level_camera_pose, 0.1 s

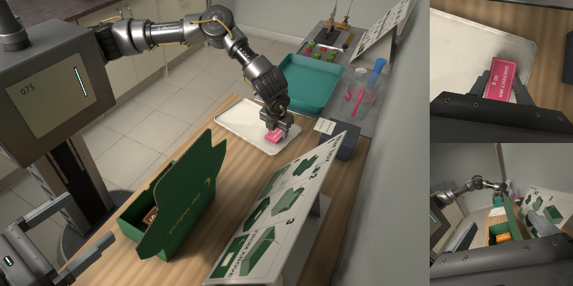R -217 410 235, 62 8 78, 79 -1 -62, 110. L 231 700 764, 23 93 28, 76 0 -65, 51. Base. Camera 724, 0 71 71, 100 0 0
R446603309562508578579499438110 L558675441523593528576500435051 B500500500

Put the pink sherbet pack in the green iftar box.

L557669440523593527575500434041
